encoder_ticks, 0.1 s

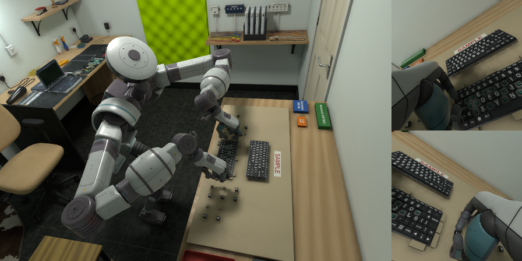R joints 103 81 -56 134 63 -80 60, 616 -349 48, 0 0 -100, 99 -12 0, 0, tips 24 43 133, 27 72 136, 9 55 79. L joints 132 25 -88 122 61 -97 99, 639 -73 42, -3 -1 -100, -100 -7 3, 5, tips 24 -40 133, 26 -77 135, 9 -54 93. Torso joints 268. Camera 779 -1048 964, -24 72 -65, 97 21 -11
3221,2972,1406,3576,2762,1136,2727,0,24,43,133,27,72,136,9,55,79,3547,2338,1047,3441,2742,946,3169,5,24,-40,133,26,-77,135,9,-54,93,268

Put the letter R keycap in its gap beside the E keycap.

3250,2881,1387,3582,2731,1061,2783,0,25,48,131,28,67,134,9,54,80,3549,2388,1045,3461,2742,963,3144,5,24,-40,133,26,-77,135,9,-54,92,267
